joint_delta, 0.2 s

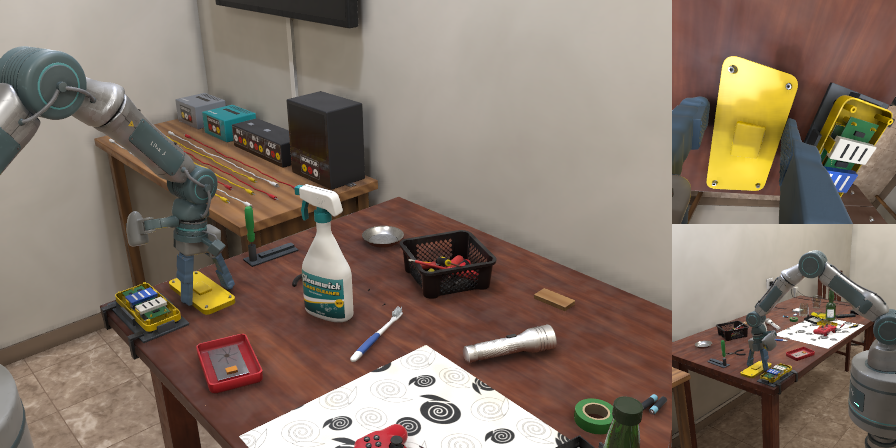R joints 32 48 92 3 50 -79, 511 -289 17, -12 13 -98, -69 70 18, 83. Torso joints 108. Base. Camera -763 -755 780, 90 11 -42, 9 -99 -5

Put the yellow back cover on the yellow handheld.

R500501500500500500479 B500500500
